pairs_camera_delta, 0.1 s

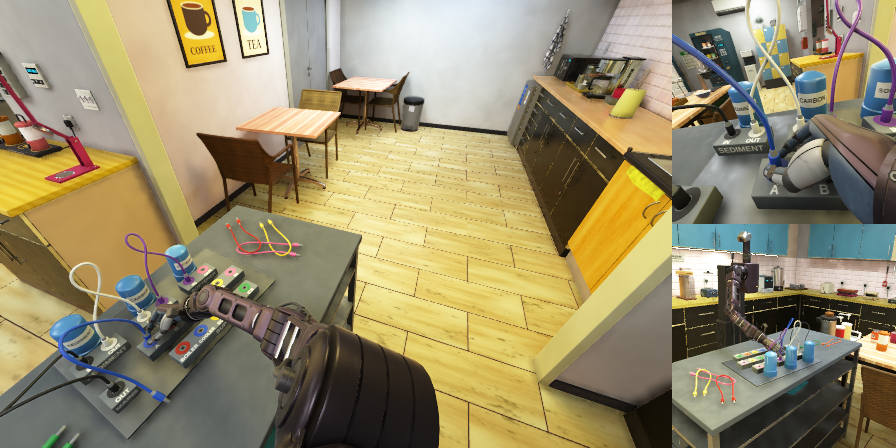R -462 282 672, -54 84 -6, -73 -44 52, 8, tips 20 26 104, 13 56 106, 5 37 53, -9 36 48, -19 35 42. Base. Head -78 37. Camera 684, 0 -80 -60

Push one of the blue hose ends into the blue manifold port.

position x=+0 y=+0 z=+0 grip=+5 thumb thumb_x=-5 thumb_y=-4 thumb_z=+0 index index_x=+0 index_y=+1 index_z=+0 middle middle_x=+0 middle_y=-1 middle_z=+7 ring ring_x=+0 ring_y=-2 ring_z=+6 little little_x=+1 little_y=-2 little_z=+4 | base forward=+0 left=+0 turn_left=+0.0
